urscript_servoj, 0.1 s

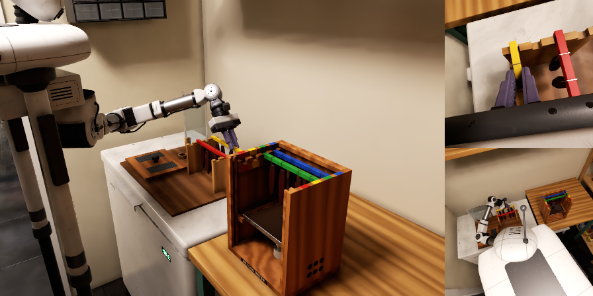R joints -45 76 75 95 73 83 52, 755 -133 999, -11 -60 -79, -99 17 1, 11. Torso joints 687. Base. Camera -124 -1018 1504, 63 68 -38, 73 -69 -3
servoj([-0.7939, 1.3199, 1.3095, 1.6546, 1.2799, 1.4431, 0.9046])
rq_move(229)
set_torso([0.687])
set_base([0.000, 0.000, 0.0000])

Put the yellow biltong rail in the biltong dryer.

servoj([-0.7910, 1.3310, 1.2989, 1.6541, 1.2697, 1.4507, 0.8980])
rq_move(255)
set_base([0.000, 0.000, 0.0001])
